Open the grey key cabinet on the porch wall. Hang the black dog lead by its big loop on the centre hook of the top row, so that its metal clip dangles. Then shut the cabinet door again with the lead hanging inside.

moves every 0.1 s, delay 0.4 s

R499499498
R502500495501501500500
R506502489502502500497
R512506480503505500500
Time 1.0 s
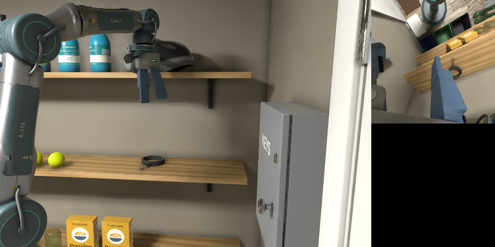C509 R468519486500600501437500578090e414478412

R519509470504507499500
R525512463505509499500
R528513459505510499495
R529514458506510498500
R528514458506510497500
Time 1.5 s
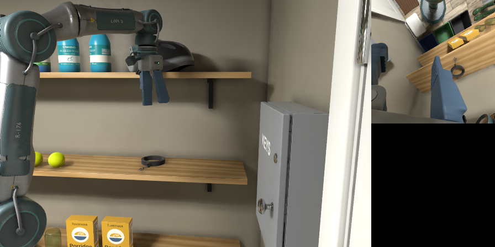C509 R472521481500600504441497581087e412477409

R527515458506511497500
R527516459505511496495
R528517459505512495500
R528517459505512494500
R528517459506512494500
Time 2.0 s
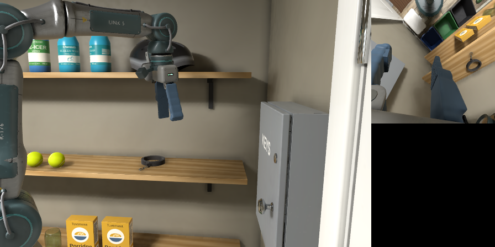C509 R487529460504599515456489589082e407476399

R528518460506513493495
R528519459505513492500
R528519459505513492497
R528519460505514491500
R528520460505514491497
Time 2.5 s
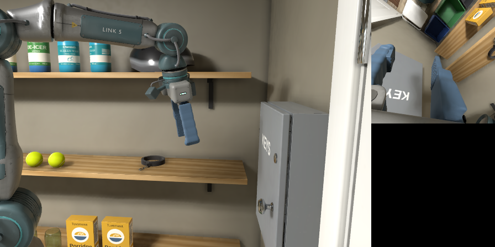C509 R503538439516596524475480595073e402476396

R528521461505514490500
R529522461504514490500
R529521466503513491500
R528521472503511492497
R524518481502508494500
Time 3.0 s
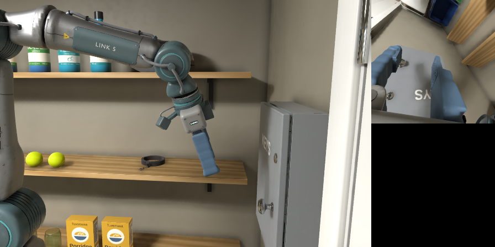C509 R518549418535589528495472596066e402476396

R518514490501505496500
R510507497
hold
hold
hold
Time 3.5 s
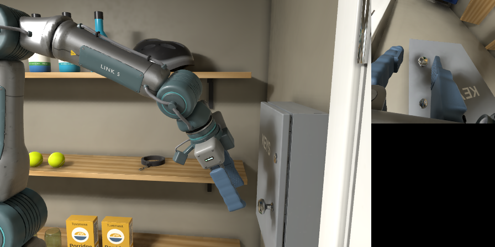C509 R533560403551582525509466594063e410476395

R499499500
hold
hold
R501501501
R505504502500501499495
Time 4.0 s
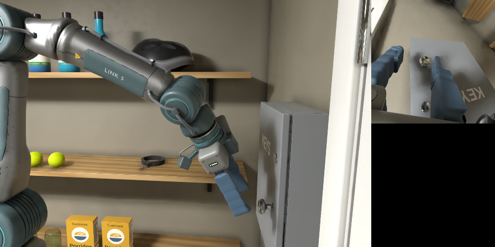C509 R535562402553582524510466593063e412476395

R512508503
R516511503500500500491
R517512503
R515512503500500499500
R511511502
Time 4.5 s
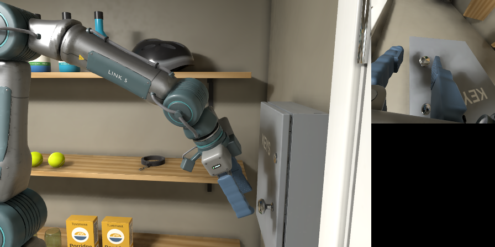C509 R537563403553581524510466593062e414477395

R507508501500500499496
R503505500
R501502500
R500501499
hold
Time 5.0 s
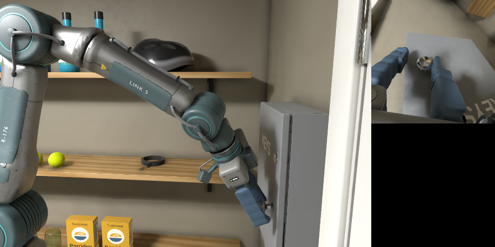C509 R546570404553581524510466593050e424478395

hold
R499500499500501500464
hold
hold
hold
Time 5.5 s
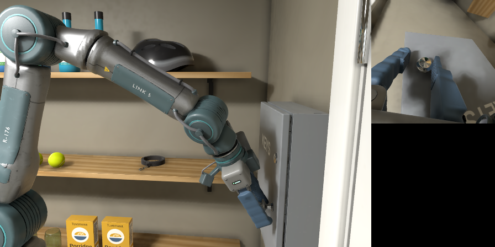C509 R547571404553581524510466593050e427479394

hold
hold
hold
hold
hold
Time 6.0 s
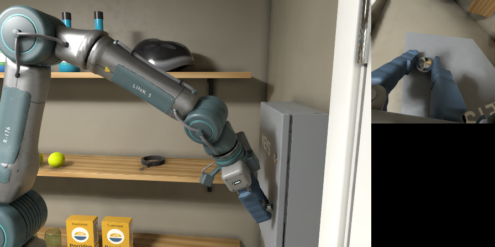C509 R547571404554581524511466593033e426479394

R496499499500501500500
R493499500500503500500
R485499502500506500500
R477500505500511500500
R468500509500515501500
R464500512500516501500
R463500516500517500500
R464500518501517500500
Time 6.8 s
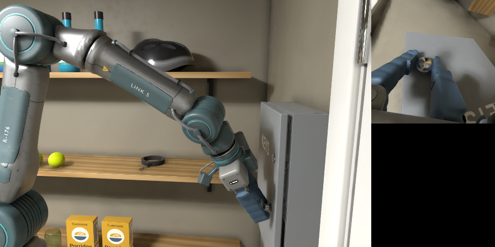C509 R546571405555581521514466593033e424478395

R465499521501517500500
R466499523501518500500
R468499526501518499500
R471499527500517499500
R473499529500517499500
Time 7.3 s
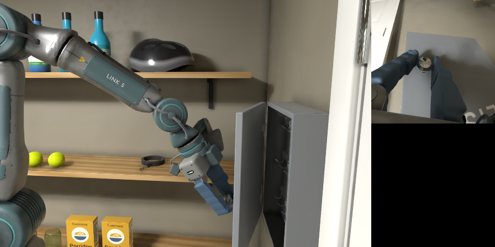C509 R529571411558581502543467584034e407476397

R475499531501517500500
R478498533501517500500
R480498534501517499500
R483498536500518499500
R486498537500518499500
